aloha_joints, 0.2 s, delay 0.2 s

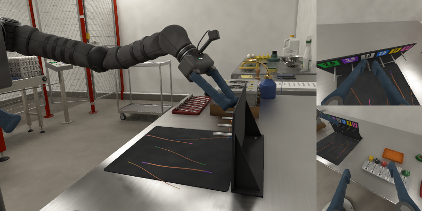R joints 41 91 -41 140 71 -60 -128, 495 -332 192, 74 18 -65, 37 -92 17, 124. L joints 69 11 -49 51 -143 65 -24, 844 50 137, 62 -41 -67, -55 -83 0, 19. Camera 805 -610 299, -22 95 -25, 98 21 -5
[1.212, 0.186, -0.848, 0.894, -2.493, 1.131, -0.418, 0.15, 0.711, 1.582, -0.722, 2.436, 1.239, -1.041, -2.237, 1.00]

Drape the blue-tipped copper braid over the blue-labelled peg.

[1.220, 0.289, -0.939, 1.107, -2.541, 1.240, -0.447, 0.18, 0.711, 1.582, -0.722, 2.436, 1.239, -1.041, -2.236, 1.00]
